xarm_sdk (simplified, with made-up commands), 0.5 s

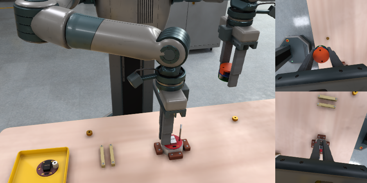R 647 44 43, 0 0 -100, -100 -9 0, 11. L 501 251 134, -1 0 -100, 99 10 -1, 52. Camera 1161 -69 532, -83 7 -55, 8 100 0
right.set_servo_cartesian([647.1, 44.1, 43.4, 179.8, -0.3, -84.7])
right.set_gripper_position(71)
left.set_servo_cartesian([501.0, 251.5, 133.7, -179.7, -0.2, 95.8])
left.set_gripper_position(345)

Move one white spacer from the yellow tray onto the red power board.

right.set_servo_cartesian([647.2, 43.9, 49.9, 179.8, -0.2, -84.7])
right.set_gripper_position(171)
left.set_servo_cartesian([501.2, 251.3, 133.7, -179.7, -0.2, 95.8])
left.set_gripper_position(279)
